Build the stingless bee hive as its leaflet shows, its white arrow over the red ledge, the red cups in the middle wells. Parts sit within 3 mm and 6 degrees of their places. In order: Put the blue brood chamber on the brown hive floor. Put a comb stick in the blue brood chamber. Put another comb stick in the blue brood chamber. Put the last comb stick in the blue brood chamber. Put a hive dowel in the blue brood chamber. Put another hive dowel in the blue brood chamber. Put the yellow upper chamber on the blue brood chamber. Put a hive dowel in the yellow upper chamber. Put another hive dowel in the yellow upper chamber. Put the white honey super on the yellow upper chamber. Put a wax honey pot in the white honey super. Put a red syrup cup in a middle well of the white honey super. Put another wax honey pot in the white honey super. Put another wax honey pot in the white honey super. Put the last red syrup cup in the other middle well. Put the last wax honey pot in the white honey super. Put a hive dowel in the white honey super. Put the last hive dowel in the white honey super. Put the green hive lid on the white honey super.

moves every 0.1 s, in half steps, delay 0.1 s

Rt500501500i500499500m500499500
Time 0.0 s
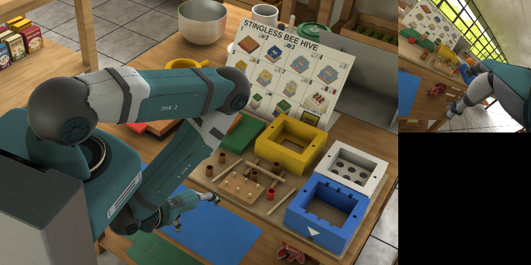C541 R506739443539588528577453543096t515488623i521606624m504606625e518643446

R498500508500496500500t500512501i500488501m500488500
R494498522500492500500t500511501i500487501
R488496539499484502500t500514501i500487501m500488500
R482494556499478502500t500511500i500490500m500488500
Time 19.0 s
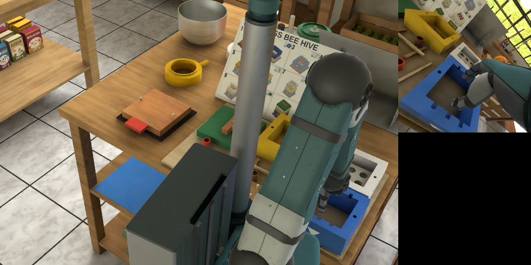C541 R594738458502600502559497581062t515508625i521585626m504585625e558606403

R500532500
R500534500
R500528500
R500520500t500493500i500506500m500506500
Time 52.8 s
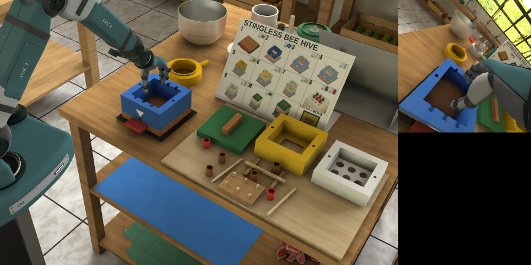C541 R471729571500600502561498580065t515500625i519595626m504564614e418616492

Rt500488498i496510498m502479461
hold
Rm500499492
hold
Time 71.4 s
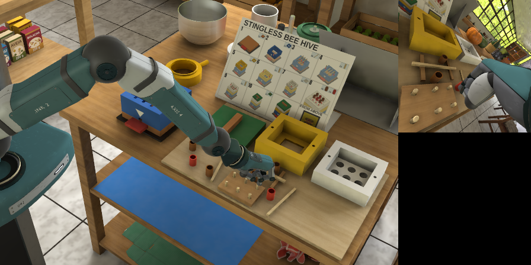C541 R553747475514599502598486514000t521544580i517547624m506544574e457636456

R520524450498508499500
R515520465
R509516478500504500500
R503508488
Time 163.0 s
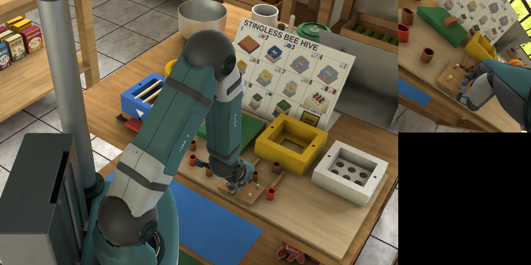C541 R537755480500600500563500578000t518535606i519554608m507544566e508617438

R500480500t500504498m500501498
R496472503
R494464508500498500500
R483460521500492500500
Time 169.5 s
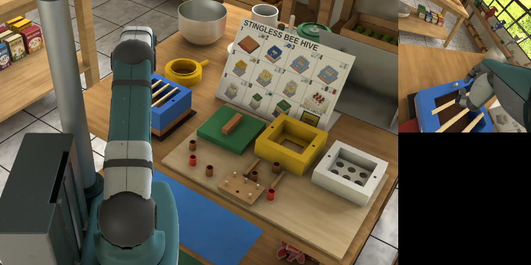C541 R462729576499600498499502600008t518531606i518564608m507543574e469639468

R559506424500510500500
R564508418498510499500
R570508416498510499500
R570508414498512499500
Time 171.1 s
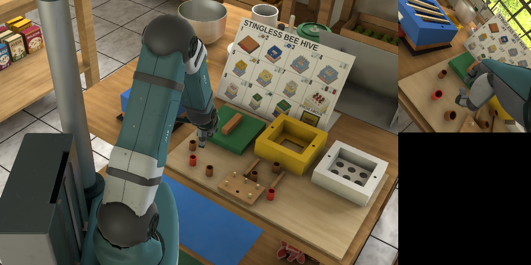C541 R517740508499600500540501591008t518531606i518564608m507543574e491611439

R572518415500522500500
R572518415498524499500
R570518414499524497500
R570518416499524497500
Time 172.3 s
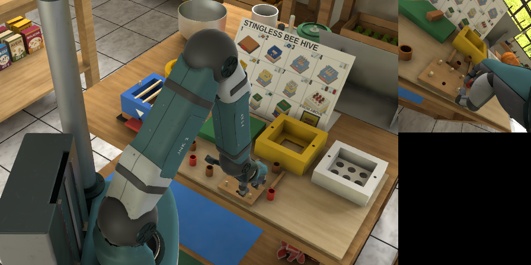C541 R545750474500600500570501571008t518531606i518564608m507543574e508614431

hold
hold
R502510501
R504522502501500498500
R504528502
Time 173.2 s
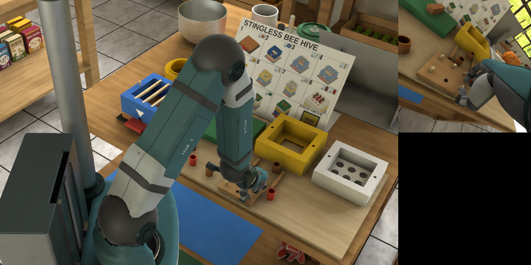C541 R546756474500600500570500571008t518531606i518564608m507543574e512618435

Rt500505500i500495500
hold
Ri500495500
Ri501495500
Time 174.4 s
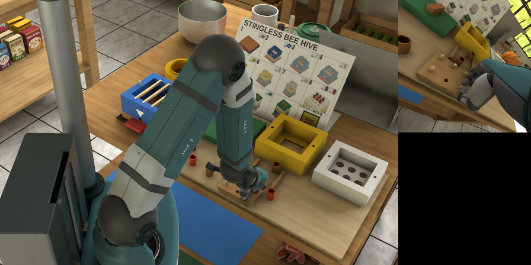C541 R546756474500600500570500571000t517536606i519554607m507544571e512618435

Rm500500497
Rt501504499m500500497
Rm500500497
Rm500500497
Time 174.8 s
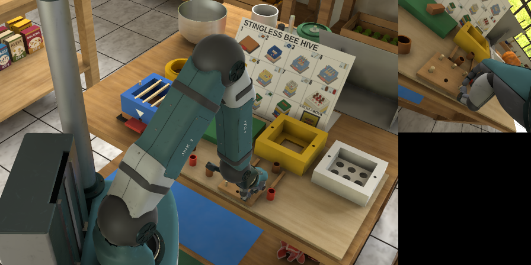C541 R546755474500600500570500571000t517536606i519554608m507544568e512618434

R500496500
R500490500i501497498m500501498
R500484500
R497478501
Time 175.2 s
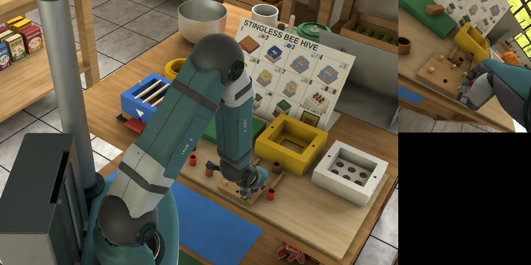C541 R546754474501600500570500571000t518536606i519554608m507544565e511616433

R495472506500498500500
R489468517500494500500
R475470537500488500500
R462472555500484500500
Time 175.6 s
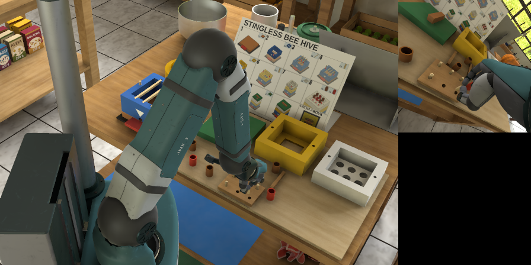C541 R543748478501600500567499574000t518536606i519554608m507545565e506612431

R451474574500480500500
R443474586500476500500
R438476592500474500500
R434476595500476500500
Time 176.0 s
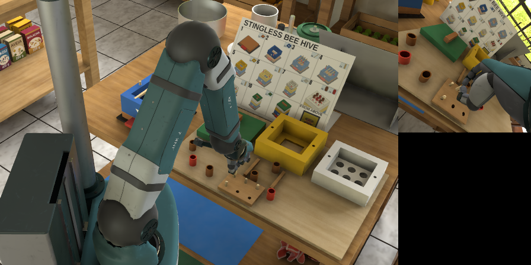C541 R533742494501600500554500584000t518536606i519554608m507545565e498611435

R434476595501478503500
R434476595502478501500
R434476595500478500500
R432476594500478500500
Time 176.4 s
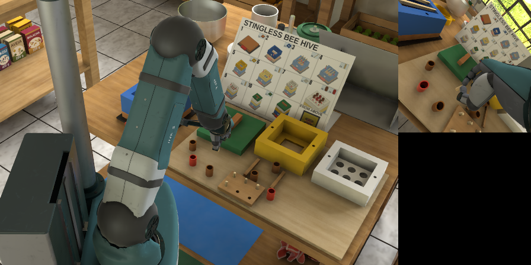C541 R520738513501600500540500592000t518536606i519554608m507545565e492612440

R432476594502480501500
R435476593502482501500
R435476593502484501500
R435476593502484501500
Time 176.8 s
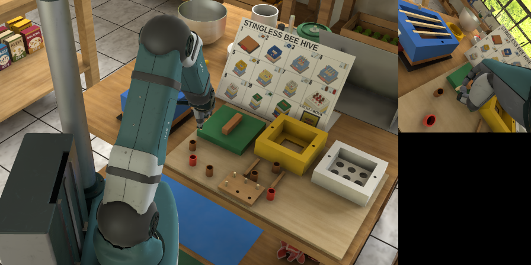C541 R507733532500600500527500596000t518536606i519554608m507545565e487615446

R434478590500484500500
R437478589500486500500
R443480581502488501500
R451484569502490501500
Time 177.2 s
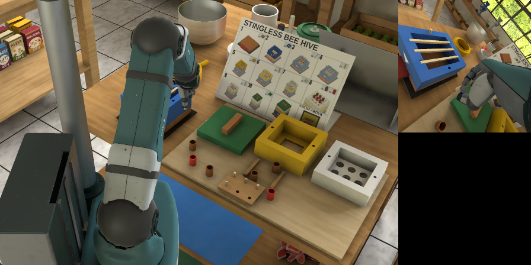C541 R495728550500600499517501599000t518536606i519554608m507545565e482621453

R460494556502492501500
R467506544502494501500
R477514529503496499500
R486516515
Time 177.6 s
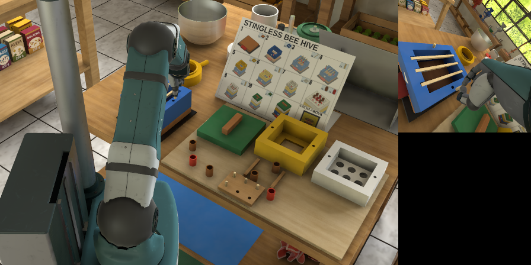C541 R488729559500600500512500599000t518536606i519554608m507545565e480626458

R495510506500498500500
hold
hold
hold
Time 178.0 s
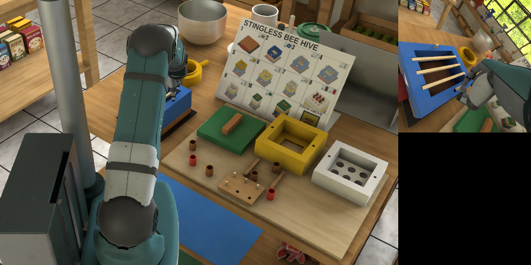C541 R488730560500600500511500599000t518536606i519554608m507545565e479627459

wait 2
R501502498503498499500
R499504497506496496500
R499506497506496496500
R501508498
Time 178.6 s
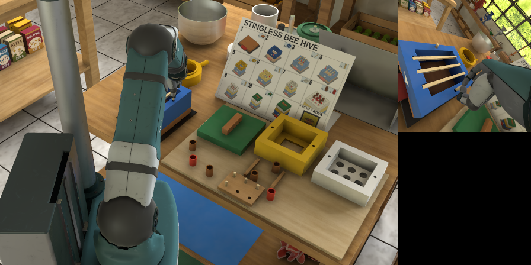C541 R488731560502600503509497600000t518536606i519554608m507545565e479627459

R501510498
R500510500
R500510500
R500510500
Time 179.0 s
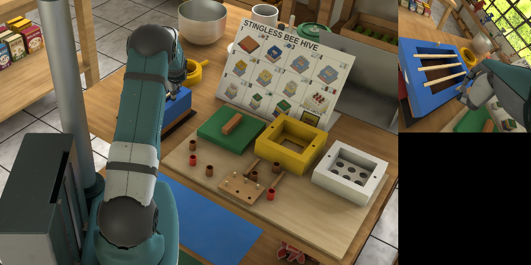C541 R488733560502600503509497600000t518536606i519554608m507545565e479628460

R500510500
R500510500
R500508500
hold
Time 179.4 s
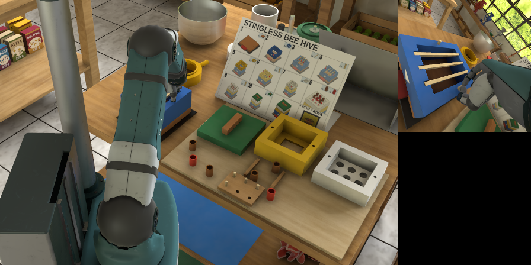C541 R488735560502600503509497600000t518536606i519554608m507545565e479629461

hold
R501500498
hold
Rt500502499i500498500
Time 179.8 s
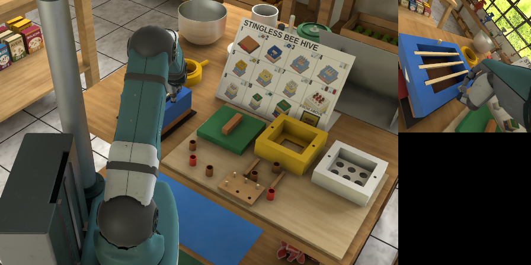C541 R488735560502600503509497600000t518536606i519554608m507545565e479629461

Rt500500499i500499500
Rt500498500i500502500
Rt500495500i500505499
Rt500494501i499509500m500499502
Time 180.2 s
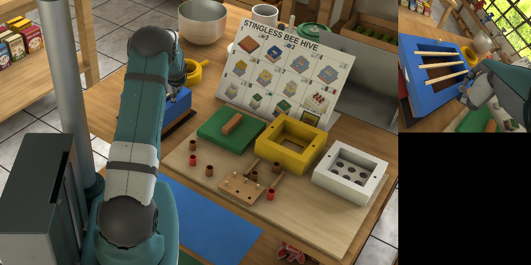C541 R488735560502600503509497600001t518534606i519556608m507545565e479629461

Rt500497500i499507500m500499505
Rm500499507
Rm499500506
R500496500m499500504
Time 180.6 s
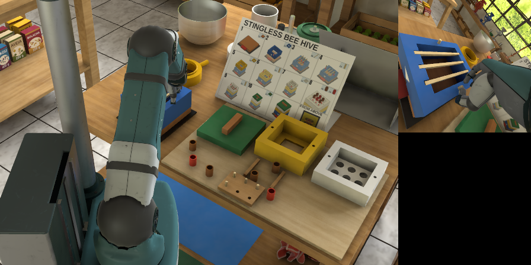C541 R488735560502600503509497600007t518531606i518562608m507543571e479629461

R500490500m500500503
R500482500
R498476499m500500501
R499470497
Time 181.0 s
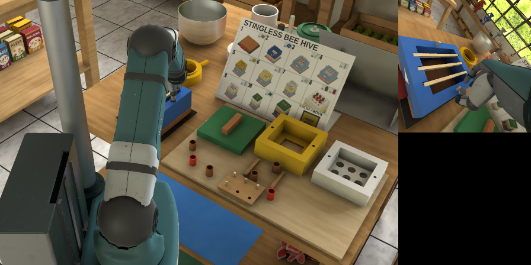C541 R488732560502600503509497600007t518531606i518563608m506543574e479627460

R500466500
R500468500
R500476500
R500484500
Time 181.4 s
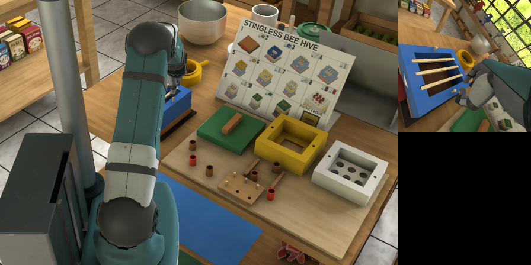C541 R488726560502600503509497600007t518531606i518563608m506543574e479624457

R501492498
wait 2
R500500500
Rt500499502i499501502m500500501
Rt500493509i498510511m500499510
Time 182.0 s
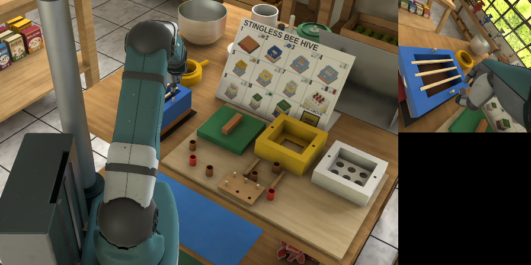C541 R488725560502600503509497600007t518531606i518563608m506543574e479624457

Rt501479517i499525517m498513533
Rt500466516i502536513m497542547
Rt498466508i503529505m498556539
Rt498477501i504515500m500545518
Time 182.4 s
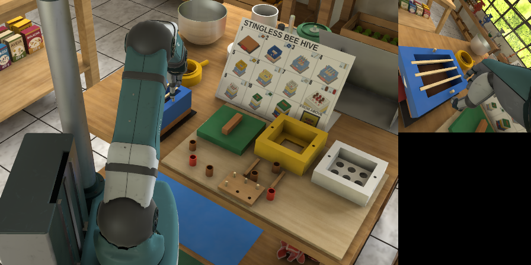C541 R488725560502600503509497600074t518499625i518598625m503577623e479624457

Rt498490498i503506499m501524502
Rt499495499i502504499m500513499
hold
Rm500505500
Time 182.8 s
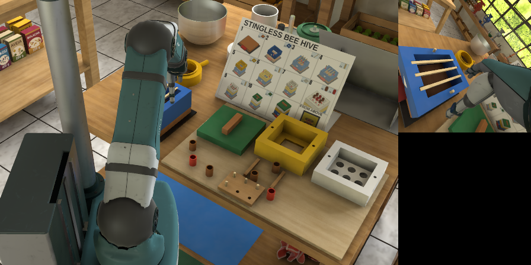C541 R488725560502600503509497600096t516488623i521605624m504605625e479624457

hold
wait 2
R494500508t500505501i500497501m500497500
R487498518502498501500t500517501i500484501m500488500
R479498530m500487500
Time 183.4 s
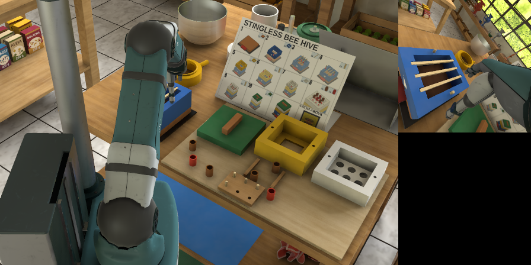C541 R487725562502600503509497600093t516494624i521601625m504602625e479625458

R476498535499498502500t500513500i500488500m500488500
R477498533499498502500i500496500m500489500
R479498530t499504500i500495500m500495500
R483498521m500495500
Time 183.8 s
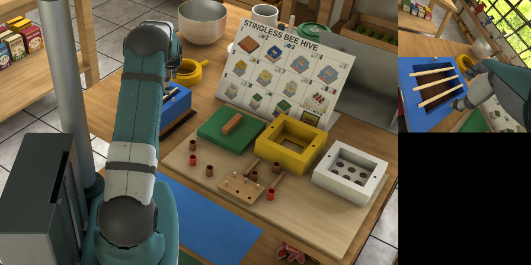C541 R482725569501600503507497600066t515507624i521588625m504588625e477629461

R488498516502500501500t500506500i500498500m500501500
Rt500501500m500498500
R496500503500500500500
Rt500498500
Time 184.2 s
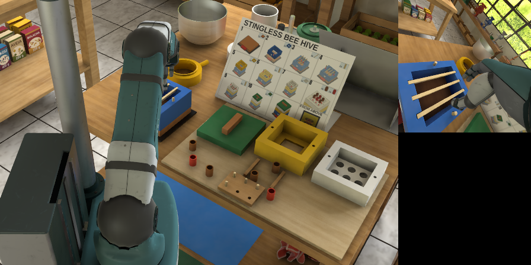C541 R480725571500600503507497600062t515509624i521586625m504586625e476631463

hold
B500500499
B501500493
B503500481
R503498499 B505500466
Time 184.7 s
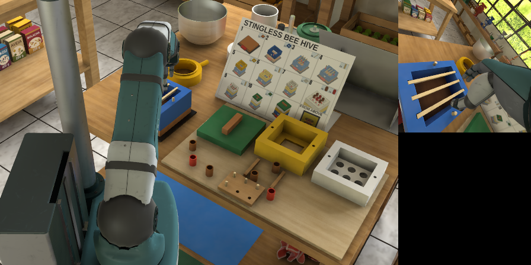C541 R483725571500600503508497600062t515508624i521586625m504586625e478631462

R505500498 B507500453
B508500442
R503500499 B509499434
B510499427
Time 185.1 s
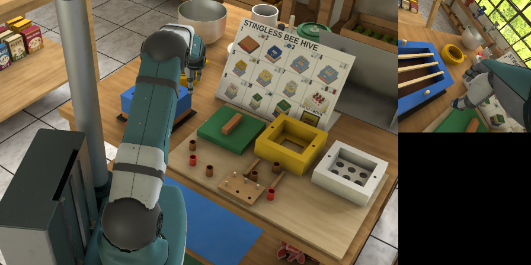C541 R512725565501600503523497597062t515508624i521586625m504586625e493631457

B511499424
B511499423
B511499424
B510499428
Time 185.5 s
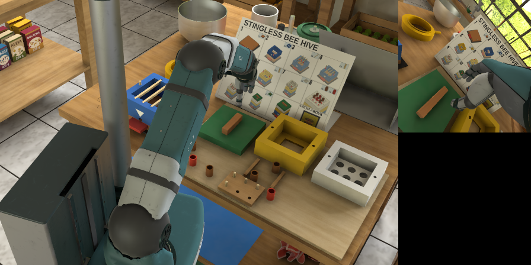C541 R553725548502600503544497590062t515508624i521586625m504586625e511631447

B509499436
B507499446
B505499458
R498498499 B503500470
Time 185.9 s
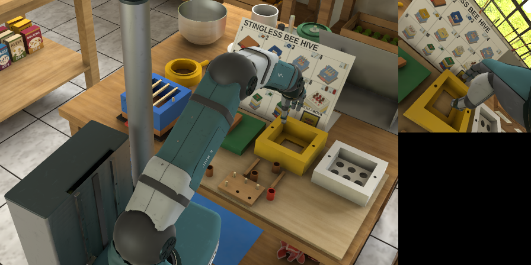C541 R582725528502600503559497581062t515508624i521586625m504586625e522631438

R497498501 B502500484
R496500503
hold
hold
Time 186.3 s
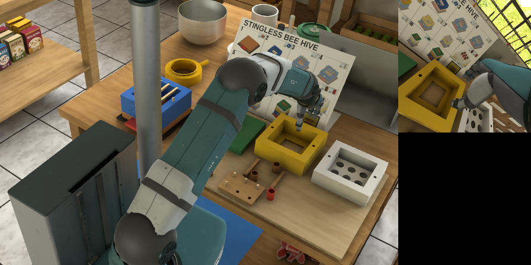C541 R587725524502600503562497579062t515508624i521586625m504586625e524631436

hold
R494510504500498500500
R484524510
R477540515500496500500
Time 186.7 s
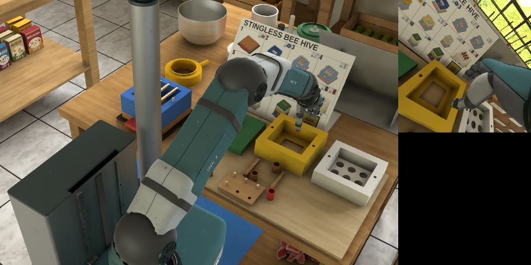C541 R586726524502600502561497579062t515508624i521586625m504586625e523632437

R474550516500496500500
R477552515499496502500
R480544513500496500500
R488534507
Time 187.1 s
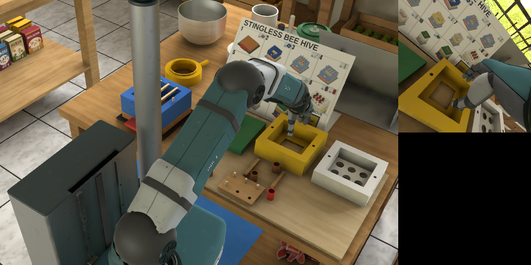C541 R582736528501600502559498581062t515508624i521586625m504586625e524637441

R492526503
hold
hold
hold
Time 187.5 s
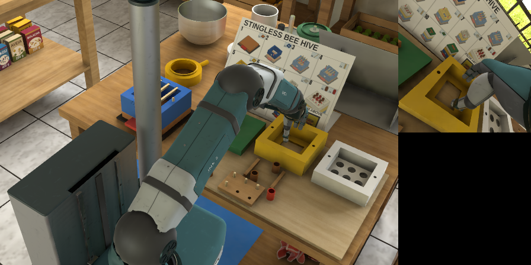C541 R581740528502600503558497581062t515508624i521586625m504586625e524639442

R498500499
R498502499
R497512501
R499522502497500501500
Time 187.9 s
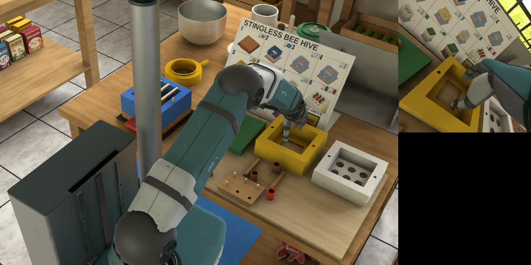C541 R580741528502600503558497581062t515508624i521586625m504586625e524639442

R500532500
R501536498
R501530498
R500520500t500494500i500505500m500506500
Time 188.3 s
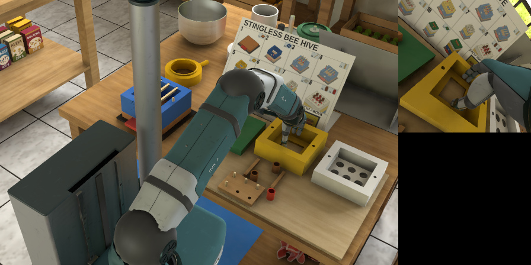C541 R580748528501600501558498581062t515508624i521586625m504586625e525643444

R500510500t500482500i500516500m500517500
Rt500481499i500516500m500519500
Rt501483497m500514500
R498502499t501484496i500505499m500515499
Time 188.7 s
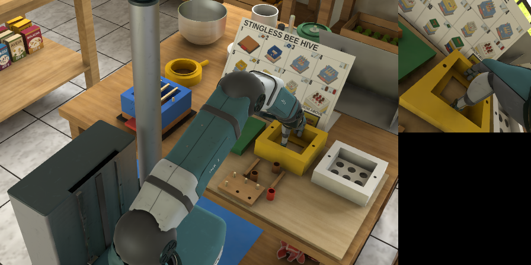C541 R580749528501600502558498581084t515500626i521603625m504595627e525644444

Rt501481495i500503499m500516498
Rt501479493m500517496
Rt502477492m500519496
Rt502474491m499520495
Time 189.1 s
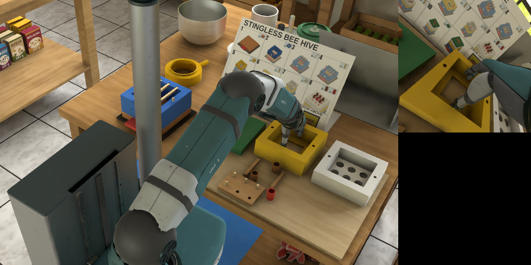C541 R580749528501600502558498581086t515500626i521605624m505597627e525644444

Rt502472489m499522494
Rt502470488m499523493
Rt502468487m499525492
Rt501466487m499527492
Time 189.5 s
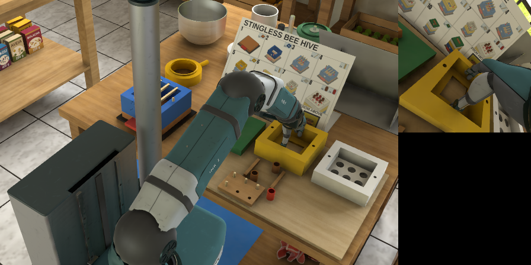C541 R580749528501600502558498581086t515500626i521605625m505597627e525644444

Rt501465485i500502499m498529491
Rt502463484m498531490
Rt503461483m498533489
Rt504460481m498534488
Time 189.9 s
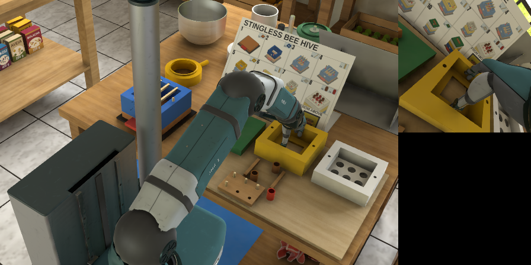C541 R580749528501600502558498581086t514500626i521603625m505597627e525644444

Ri500503499m498536487
Rt505459481i500503499m498538486
Rt505459480m498539485
Rt506458480m497540485
R499496502
